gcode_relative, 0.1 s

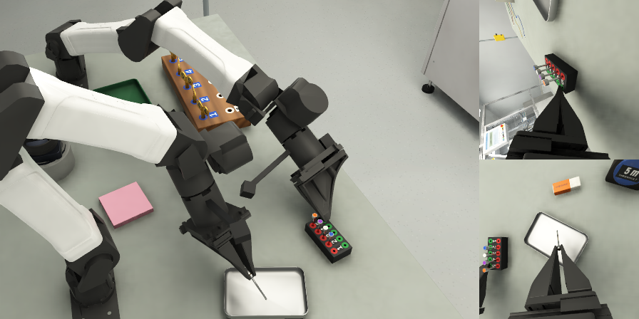R 298 -372 56, 26 -46 -85, -92 -39 -7, 8. L 463 -287 29, 39 -78 -50, 7 56 -82, 0. Camera 167 -745 711, 20 66 -72, 96 -29 1

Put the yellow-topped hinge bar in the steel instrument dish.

T1 G91 G1 X-0.1 Y0.0 Z-0.4 A0.0 B0.0 C0.0 S0.0
